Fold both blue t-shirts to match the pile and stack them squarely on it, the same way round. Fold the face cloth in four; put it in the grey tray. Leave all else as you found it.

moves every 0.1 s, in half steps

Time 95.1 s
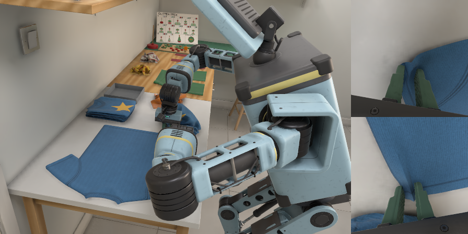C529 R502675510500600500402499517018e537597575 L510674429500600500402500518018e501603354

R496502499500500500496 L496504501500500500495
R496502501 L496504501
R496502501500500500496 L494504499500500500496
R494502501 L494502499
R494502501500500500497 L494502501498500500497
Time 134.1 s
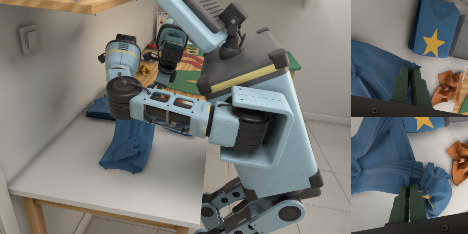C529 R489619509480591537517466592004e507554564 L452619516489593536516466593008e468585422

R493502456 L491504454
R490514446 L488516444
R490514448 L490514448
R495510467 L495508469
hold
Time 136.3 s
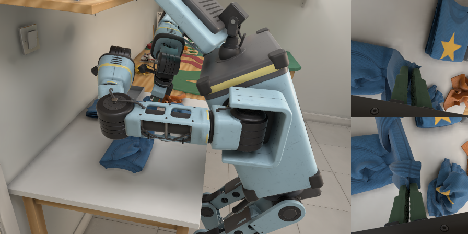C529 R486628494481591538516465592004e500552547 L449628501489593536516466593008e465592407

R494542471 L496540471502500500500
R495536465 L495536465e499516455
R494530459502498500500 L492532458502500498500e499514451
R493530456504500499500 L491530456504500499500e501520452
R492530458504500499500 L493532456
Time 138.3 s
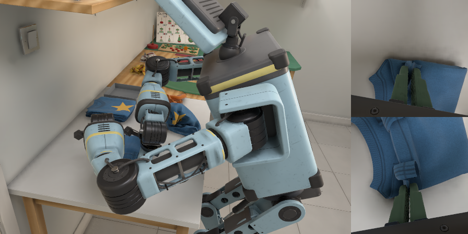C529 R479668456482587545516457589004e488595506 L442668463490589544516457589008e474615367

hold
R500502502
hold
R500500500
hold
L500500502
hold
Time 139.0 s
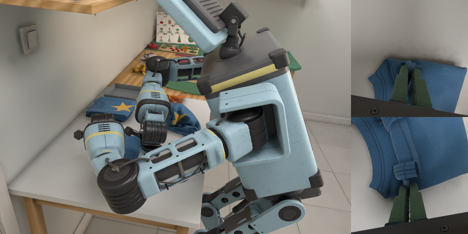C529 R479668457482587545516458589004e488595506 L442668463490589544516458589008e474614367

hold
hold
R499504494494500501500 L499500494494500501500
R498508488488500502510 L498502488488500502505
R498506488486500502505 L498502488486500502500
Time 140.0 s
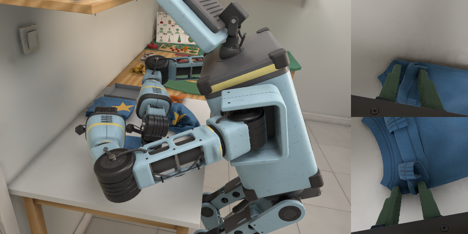C529 R479669453479594527517477596028e487596512 L441668459487596525517477596029e471611371

R498502486488500502500 L498500484488500502500
R497502477488500502503 L497500477488500502503
R496502475488500502500 L496502475488500502500
R494502475490500502500 L496502475490500500500
R494504475490500502500 L496502475490500500500
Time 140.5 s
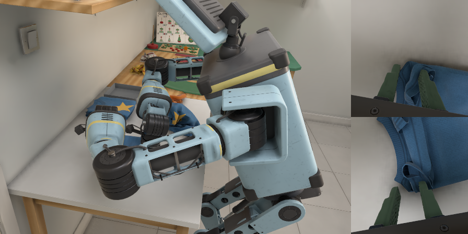C529 R478669447477596516517487598031e487598513 L441668453485598515517487598032e471609372

R496502473490500502503e501500494 L494502473488500502503
R496502475490500502500e501500496 L494502475488500502500
R496502475488500502500e501502496 L496502475490500502500
R496502475488500502500 L496502473490500502500
R496496475490500500509 L496498475490500502509
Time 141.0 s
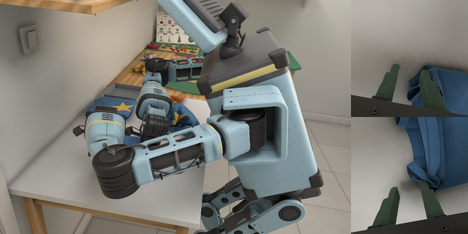C529 R476670440475597506517498598041e487599512 L439669446483598505517498598041e471607370

R498476486494500501500 L498478488
R500454500498500502507 L500456500498500500507
R501442508 L501444506
R502444512 L504446513
R509456544e495470546 L507458546
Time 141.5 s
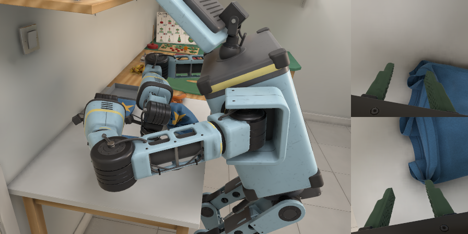C529 R476658440474596504517500598051e487594514 L440658447483598503517500598051e470602371

R514470583500500500505e496474580 L514470581500500500505e477484573
R517476602e501480599 L519476602e478488592
R516478604e509482601 L518478604e483488597
R517478600e515480599 L517478600
R519478600502500498505e522482596 L517478598500500500504
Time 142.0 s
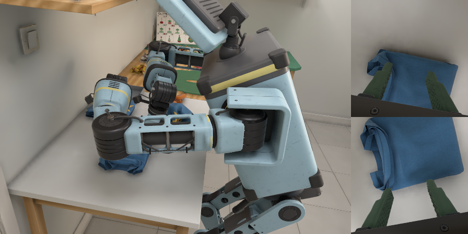C529 R481651467474596504517501599060e488588539 L444651474483599503517500598060e465599394

R519478600e529482600 L517476600
R516478592e534482594 L516476594
R511486558 L511486558
L503496521
hold
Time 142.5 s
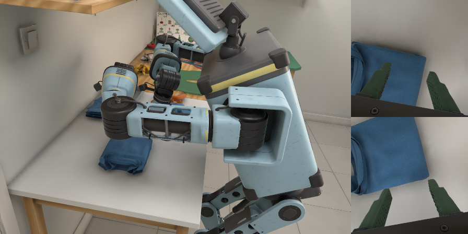C529 R484647483475597504517500599061e495585557 L447647490483599503517500599060e466596412

hold
hold
R500500502 L502500500
R500500502
R498500502
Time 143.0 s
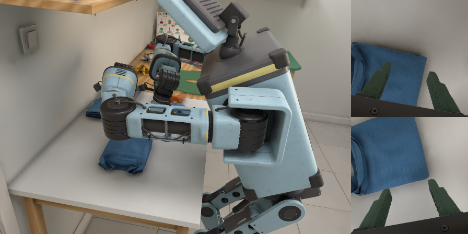C529 R484647483475597505517500599061e494585557 L447647489483598503517500598060e466596411

hold
R500500502
hold
hold
R507504533 L509512483497500495487
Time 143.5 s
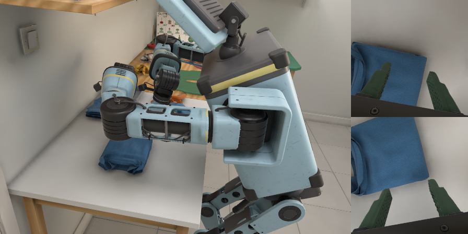C529 R484647484475597505517500599061e495585558 L447647489483599503517500598060e466596411

R512506569 L519526467491500493474
R515508585 L524532461489500490500
R516508583e558500584 L524530461489498490476
R516508581e564500581 L524530461491498491500
R514508577500500500500e567498575 L524534461491500491496
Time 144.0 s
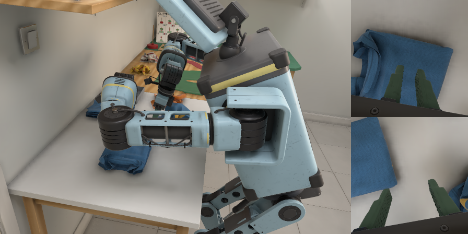C529 R488649504474597505517500599061e509585578 L453655480491599495517506598021e466600406

R511506548e544504543 L530542462491500493500
Re516502517 L534550463491500493497
R498498500 L536552463491500495500
L532552460491498495500
L517536456
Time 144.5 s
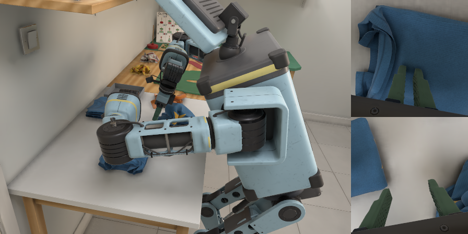C529 R489650510475597505517500599061e514586584 L462668469497599487517514598014e466607400

L500520449
L491512450502500498500
L493506456506500499500
L494504461508500499500
L492502460506500499500
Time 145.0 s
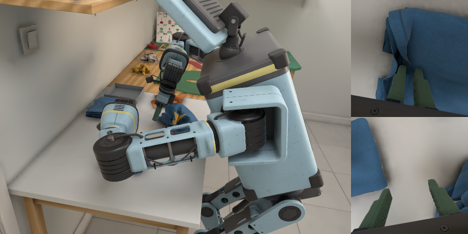C529 R489649510474597505517500599061e514586584 L460671456498600490517510598014e467609386

L494502463507500497500e507494453
L493502465509500497500
L493502465508500499500
L495502467506500499500
L495502467506500499500
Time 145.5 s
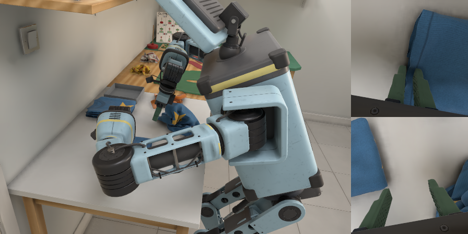C529 R489649510474597505517500599061e514586584 L459671447500600497517503598014e470609374

L493496469508500499500
L485464481505500505500
R500500498 L477434503502500510509
R499502494 L478436537502500510500
R498504488 L482460566501500508513
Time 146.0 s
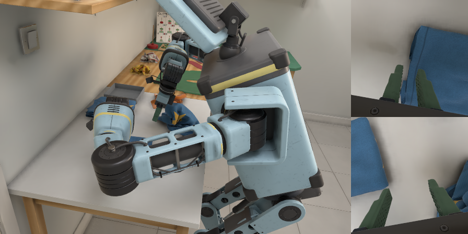C529 R489650509474597505517500599061e514586583 L454660448494600501517500599029e470604370

R497506483 L484472580501500506500e474484575
R495506483 L486472581501500506510e478482578
R497504481 L486472581501500506500e484486576
R497504481 L486472581501500506509e488484577
R497506481 L484472580501500506500
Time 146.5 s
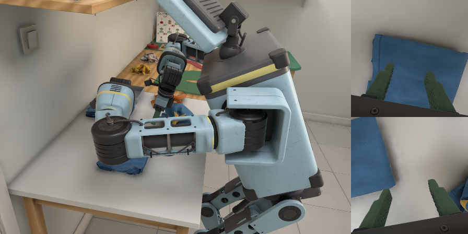C529 R488651504475597505517500599061e509587579 L450653470488599502517500599051e465600390

R497506481 L484474580501500506509
R497504481 L486472581501500508500
R497502483 L486474575501500508500
R498502490 L491484545
L498494516
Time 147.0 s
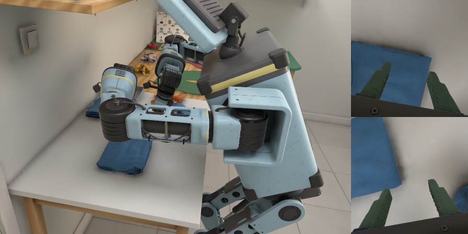C529 R487652501475597505517500598061e505588574 L447647487483599502517501599060e465596409

L500498500502500500500
L500500500
hold
hold
hold
R500500498
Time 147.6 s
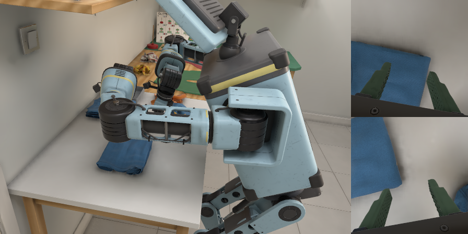C529 R487652500475597505517500599061e505588575 L447647487483599503517500599060e465596409

hold
hold
hold
R496516489493500503496 L500522512494500501497
R490534476487500504493 L502546525488500502494
R486542472485500506500 L505556531483500503500
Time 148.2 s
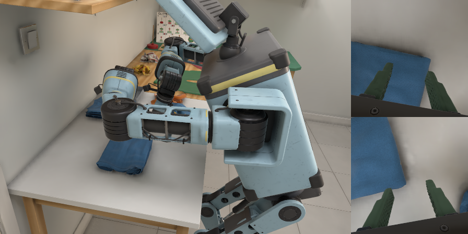C529 R486656498473596500517505598054e505591574 L447652489483598498517505598054e466598414

R484540471485500506497e499532496 L504554529485500504496
R484540471485500506500e500530498 L504552529485502504500
R486540472485500506500e501532496 L504552527486500502500
R493536483 L503542519
R497528493 L501530506498500502500
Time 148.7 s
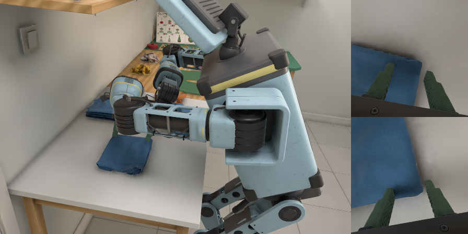C529 R483666491469594489517517597051e505600573 L448666497481597486517517597050e472603429

R498524498 L500524498
R500524500 L500526498
R500526500 L498526500
R500524500 L500522500
R500514500 L500514500
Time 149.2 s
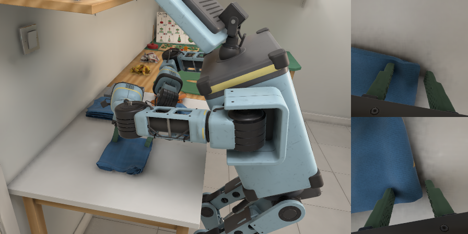C529 R482673491468594489517517597051e505604572 L448672496480597486517517597050e472607429

hold
hold
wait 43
R500502500498502500497 L500502498500500500497
R498502498494502501500 L501502496494500501500
R499502494490500502494 L499500496490500500496
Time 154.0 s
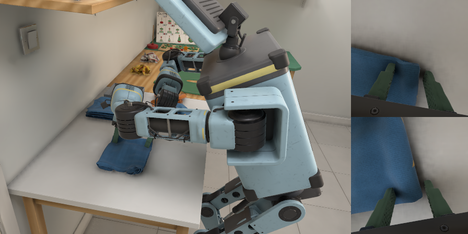C529 R482673491468594488517519597048e506605573 L448673496479597484517519597047e473607430

R497502491488500502500 L499500496490500500500e505488519
R499502494490500500495 L497502493492500501495
R497504491490498500500 L499502494492500501500
R497504493491500503495 L499502494491500503495
R497504491491500503500 L499502494491500503500
